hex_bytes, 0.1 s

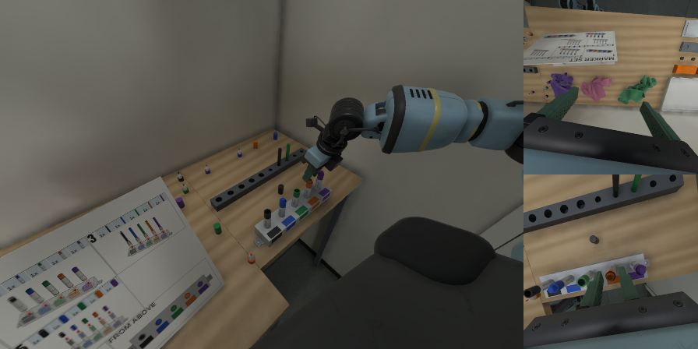R 147 398 436, -17 96 20, 76 0 65, 28. L -502 34 28, 0 100 0, -86 0 -51, 110. Base. Head -31 42. Camera 524, 0 67 74, 100 0 0

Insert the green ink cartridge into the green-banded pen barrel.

8ED87D7FE800800800BF6800800800800800800000800800800800800
